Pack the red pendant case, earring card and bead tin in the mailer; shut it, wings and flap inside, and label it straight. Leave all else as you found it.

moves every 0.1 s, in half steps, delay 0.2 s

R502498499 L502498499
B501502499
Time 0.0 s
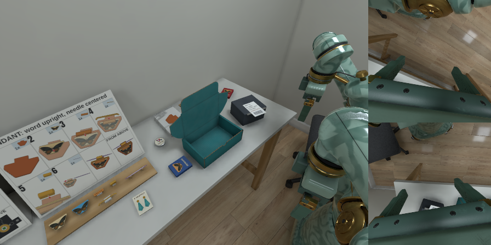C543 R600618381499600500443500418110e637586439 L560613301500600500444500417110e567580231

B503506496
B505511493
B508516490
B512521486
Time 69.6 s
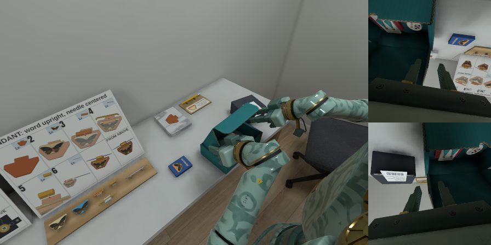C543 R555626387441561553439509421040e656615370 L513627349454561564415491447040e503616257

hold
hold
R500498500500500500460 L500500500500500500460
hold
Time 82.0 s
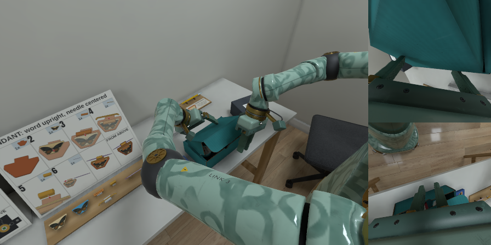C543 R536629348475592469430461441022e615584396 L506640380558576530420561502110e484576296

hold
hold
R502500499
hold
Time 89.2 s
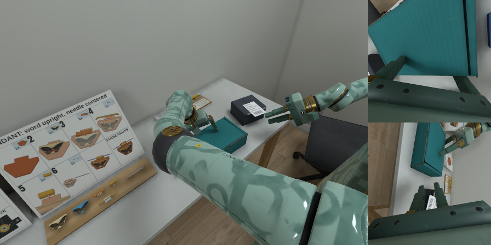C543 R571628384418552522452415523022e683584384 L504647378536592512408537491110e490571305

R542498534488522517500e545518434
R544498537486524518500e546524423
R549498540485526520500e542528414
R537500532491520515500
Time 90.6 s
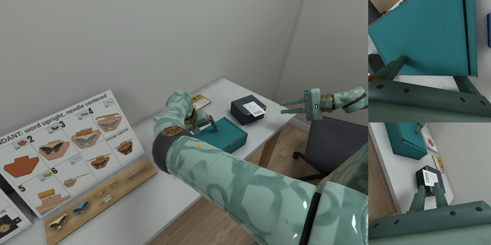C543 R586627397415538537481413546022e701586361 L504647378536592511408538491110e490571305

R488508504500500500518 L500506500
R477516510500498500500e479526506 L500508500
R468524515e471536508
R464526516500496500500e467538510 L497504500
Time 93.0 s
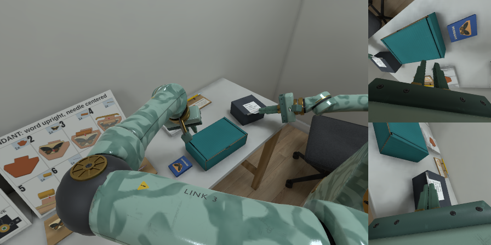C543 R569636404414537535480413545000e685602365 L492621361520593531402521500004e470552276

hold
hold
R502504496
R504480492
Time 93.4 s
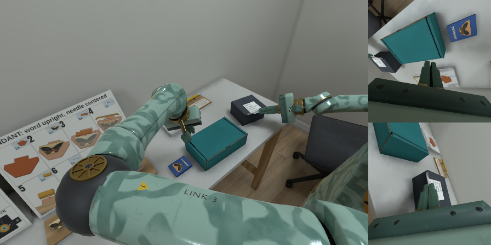C543 R569636404414537535480413545000e685602365 L492621361520593531402521500002e470552276

R503452488e512486503
R498432481e509484508
R483432472500498500500
R451454460500494500500
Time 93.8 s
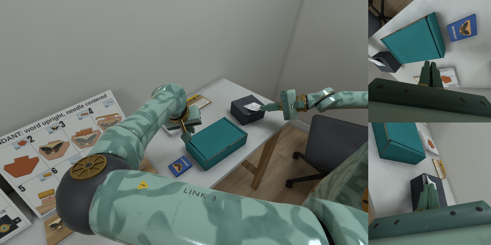C543 R569629403414538535480413546000e686601366 L492621361520593531402521500002e470552276

R421480445500490500500
R407496436500488500500
R405502434500488500500e409556495
R405502434500488500500e405548493
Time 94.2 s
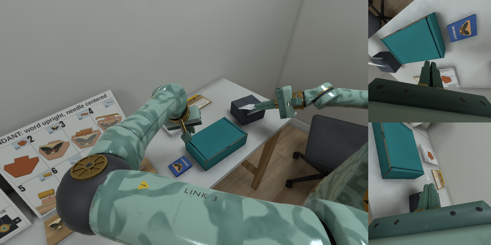C543 R557622393413538530478413544000e679605367 L492621361520593531402521500002e470552276

R405504437500488500500e405542488
R404504436500488500500e405536483
R408506437500488500500e408528480
R425504447500490500500e425520482
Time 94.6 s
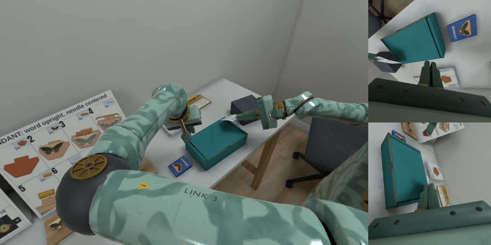C543 R536623380410538523474413542000e659617365 L492621361520593531402521500002e470552276

R445504459500494500500e445512488
R470502478e469504493
R489500493e490500497
hold
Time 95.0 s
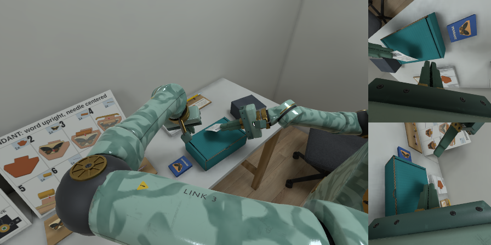C543 R521623370409538518471413541000e642621361 L492621361520593531402521500002e470552276

hold
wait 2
R503500500
hold
hold
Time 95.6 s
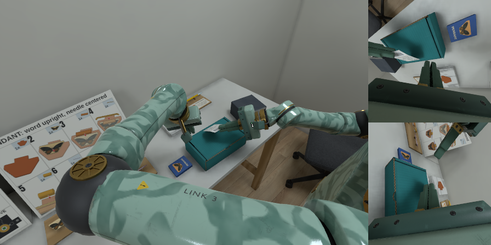C543 R521623369409538518471413541000e641621361 L492621361520593531402521500002e470552276

hold
R502514503 L518504516
R504528505 L538510536
R507532502 L556514552
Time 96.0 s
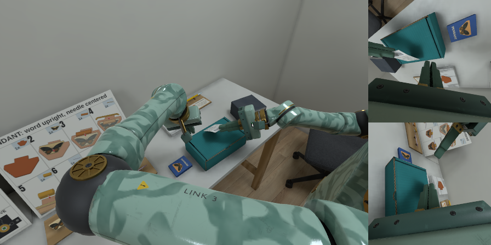C543 R521624370409538518472413541000e641621361 L492621362520593531402521500002e470552276

R506528495 L565516561
R508526491 L569520563500498500500
R507524489 L564528559e540512568
R507526492 L544542540
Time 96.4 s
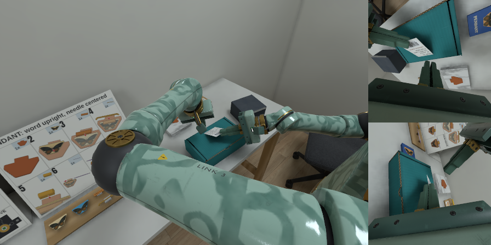C543 R522630369409538518471413541000e643622359 L504625373520593531402521500002e475554288

R504524492 L522554521
R502514493 L508552507
L501540502
L500528500
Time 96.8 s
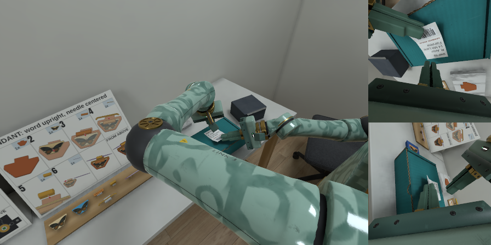C543 R523636368409538518471413541000e645623357 L512635381519593530402521499002e482559299

L500522500
L500512497
L500504497
hold
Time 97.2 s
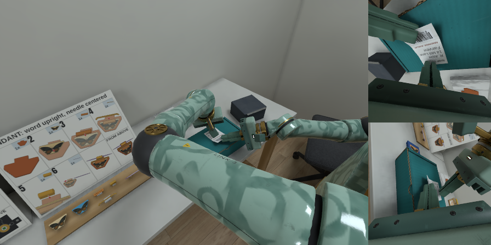C543 R523636368409538518471413541000e645623356 L512641381519593531402521499002e483564300

hold
R500496503500500500510
R502494503 L500502500
R519488498
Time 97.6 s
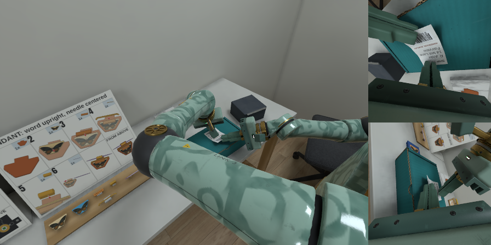C543 R523636368409538518471413541000e645623356 L512641381519593531402520499002e483564300

R537484492497500500500
R541488478486496495500
R540500464476494489500e530488519
R536518449465490484500
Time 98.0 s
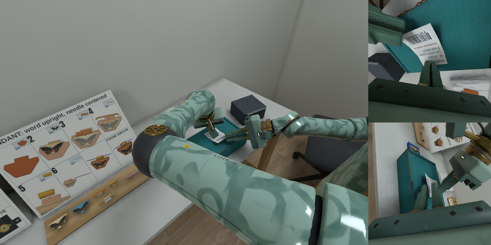C543 R528633367409539516471414542010e649623356 L512641381519593531402520499002e483564300

R529536447458488482500
R511552466470492488500
R494556492488496494500
R486542511 L505502493
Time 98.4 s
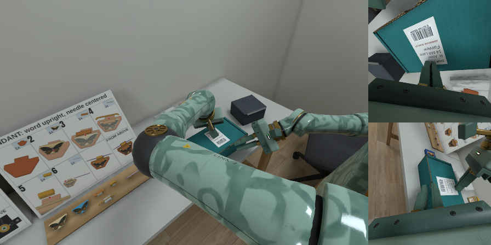C543 R535638357414550499459431560010e654620360 L512641381519593531402520499002e483564300

R485520520 L510502487
R490506513 L517502476
L524504469
L524504466
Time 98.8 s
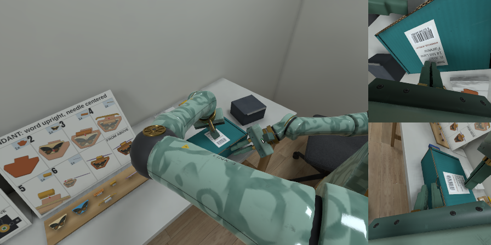C543 R532645359414551497458433561010e652620362 L513641379519593531402520499003e482564299

L526504462
L528504461
L528506461e491492489
L526506465
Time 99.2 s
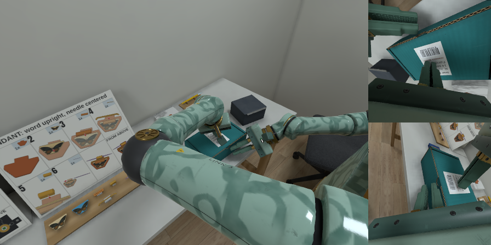C543 R532646359414551497458433561010e652620362 L518641373518593532402520499003e480562296

R500498497 L522500470
R509492485 L512476480
R519486472 L504452492
R516488478 L502458499
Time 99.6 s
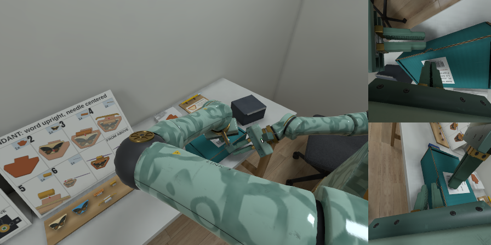C543 R532646359414552497458433561010e652620362 L523641366519593531402520499002e478561294

R505494491
hold
hold
hold
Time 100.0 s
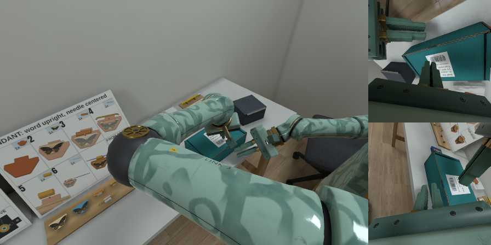C543 R535644355414552497458433561010e654621359 L523634366519593531402520499002e477557293

L502498499
R502500499
R500500497
R500498497
hold
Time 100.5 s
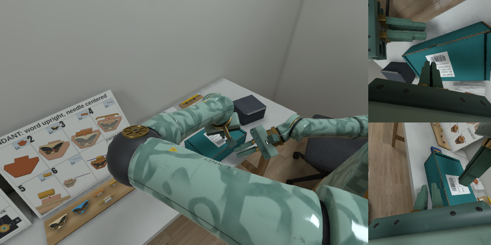C543 R535644355414552497458433561010e654621359 L523634366519593531402520499002e477557293

hold
hold
R520488512500500500540e520486520 L478486479500500500540
R542474528500500500540e540472535 L453472456500500500540
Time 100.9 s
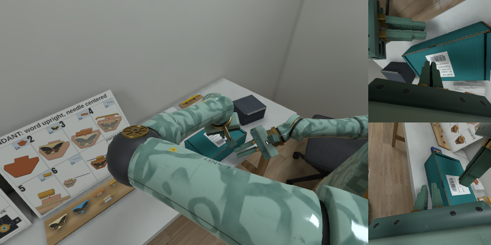C543 R535644355414552497458433561010e654621359 L523634366519593531402520499002e477557293

R559462540500500500540e557460544 L433462438500500500539
R566456545500500500511e567450547 L425458430
R571452549e571438549 L419454426
R568454548e570430547 L420454428
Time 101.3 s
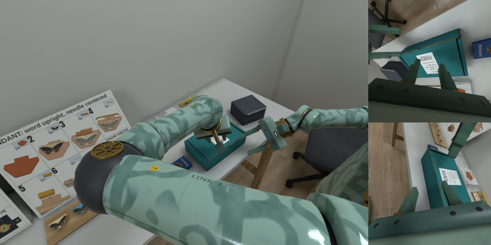C543 R544638362414552497458433561060e662616365 L512628356519593531402520499057e472553282

R556462540 L433462438
R541472529 L451472454
R524486517 L472484474
hold
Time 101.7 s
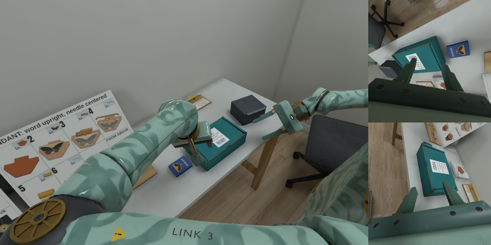C543 R557629371414552497458433561060e676602374 L498619342520593532402521499059e467548261

hold
L500500500
hold
hold
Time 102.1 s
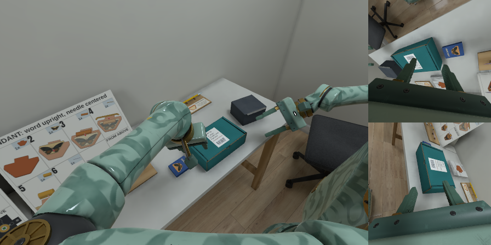C543 R559628372414551497458433561060e679598376 L495618340520593531402521499059e466548257

R500498500
hold
hold
hold
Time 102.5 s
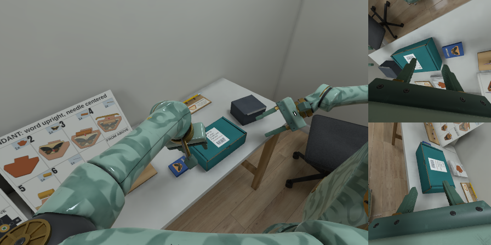C543 R559627372414551497458433561060e679598376 L495618340520593531402521499059e466548257

hold
hold
hold
hold
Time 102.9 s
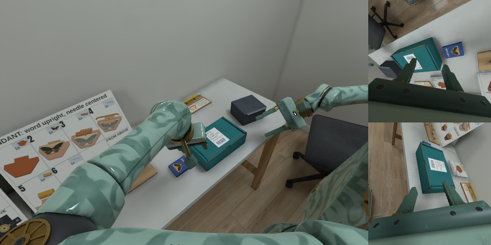C543 R559627372414551497458433561060e679598376 L495618340520593531402521499059e466548257

done
